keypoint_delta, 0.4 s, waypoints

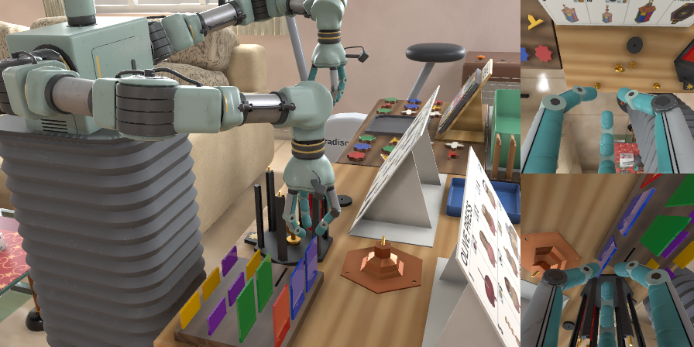R 66 502 892, -1 100 0, -93 0 38, 24, tips 0 -20 146, 17 10 146, -17 10 146. L 164 394 1390, 0 100 0, 15 0 -99, 33, tips 0 25 146, 21 -12 147, -21 -12 147. Base. Camera 1412, -2 40 92, 100 6 0

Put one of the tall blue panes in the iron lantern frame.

R499526502500500499500500499t500501500i500500500m501500500 L500500500501500495499500504t500500500i500500500m500500500 B500500500
